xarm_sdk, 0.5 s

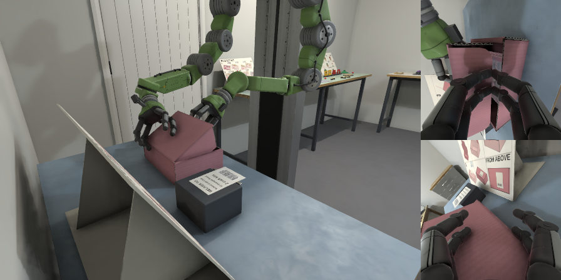R 675 11 907, 43 76 -48, 56 -64 -52, 79, tips 18 -48 147, 18 47 147, -18 47 147, -18 -47 147. L 520 21 901, 81 -16 -56, -55 11 -83, 0, tips 18 6 147, 18 -5 146, -18 -5 147, -18 7 148. Base. Camera 1073 624 1169, -68 -64 -36, -68 73 -2
right.set_servo_cartesian([674.7, 11.5, 906.7, -132.7, -44.6, 3.6])
right.set_gripper_position(531)
right.move_thumb(18.4, -47.5, 147.0)
right.move_index(18.4, 47.2, 146.6)
right.move_middle(-18.4, 47.4, 146.5)
right.move_ring(-18.4, -47.4, 146.8)
left.set_servo_cartesian([520.0, 21.2, 900.5, -124.1, 0.2, -101.4])
left.set_gripper_position(0)
left.move_thumb(18.3, 6.2, 146.8)
left.move_index(18.4, -5.3, 145.9)
left.move_middle(-18.4, -4.6, 146.6)
left.move_ring(-18.4, 6.7, 147.7)
base.move(0.0, 0.0, 0.0)

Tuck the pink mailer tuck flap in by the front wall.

right.set_servo_cartesian([668.1, 14.1, 898.5, -138.4, -46.7, 9.7])
right.move_thumb(18.4, -47.7, 147.0)
right.move_index(18.4, 46.9, 146.6)
right.move_middle(-18.4, 45.5, 146.7)
right.move_ring(-18.4, -46.5, 147.2)
left.set_servo_cartesian([520.8, 21.6, 897.6, -123.9, 0.4, -101.7])
left.move_thumb(18.3, 3.7, 144.7)
left.move_index(18.4, -2.9, 144.5)
left.move_middle(-18.4, -1.4, 144.3)
left.move_ring(-18.4, 1.4, 144.6)
base.move(0.1, 0.0, 0.0)
